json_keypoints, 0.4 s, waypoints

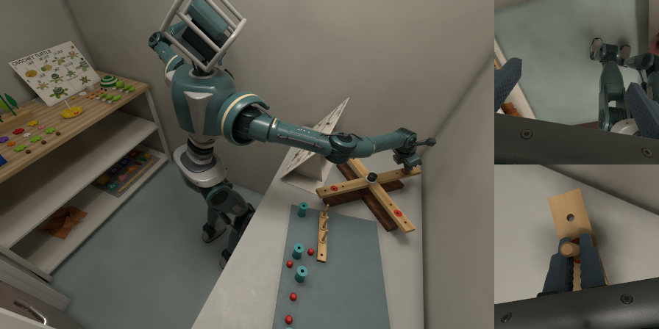R 614 -612 125, 47 -23 -85, -45 -89 0, 9. L 284 362 351, 1 0 -100, -1 -100 0, 110. Base. Camera -358 -762 865, 43 56 -71, 79 -61 0
{"right": {"points": [557.0, -584.3, 227.0, 620.2, -599.6, 125.1, 607.3, -625.2, 125.0]}, "left": {"points": [283.4, 361.8, 470.9, 283.8, 297.4, 350.6, 284.8, 427.4, 351.3]}, "base": [0.0, 0.0, 0.000]}

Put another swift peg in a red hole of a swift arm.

{"right": {"points": [557.0, -584.1, 227.1, 623.7, -593.0, 125.4, 604.5, -631.2, 125.2]}, "left": {"points": [283.3, 361.7, 470.9, 283.7, 297.3, 350.5, 284.7, 427.3, 351.2]}, "base": [0.0, 0.1, 0.000]}
